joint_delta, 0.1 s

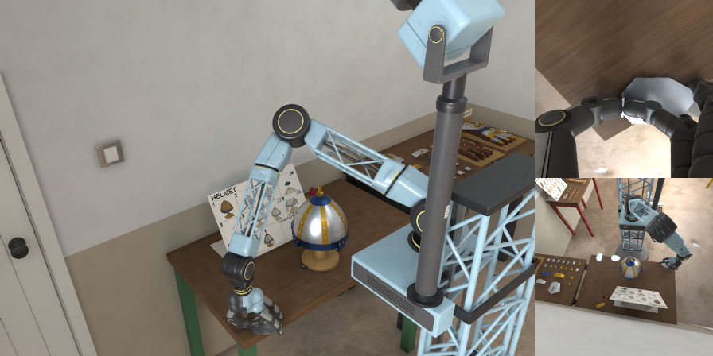R joints -20 65 45 112 -75 48 -120, 406 453 8, 4 -11 -99, -59 -81 7, 0, tips 0 -13 158, 30 95 176, 0 8 160, -30 95 176. Torso joints 539. Base. Camera -583 1009 1200, 73 -48 -49, -58 -81 -6

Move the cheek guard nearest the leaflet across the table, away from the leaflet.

R501499499502496496504500t500500499i500500501m500500500r500500500
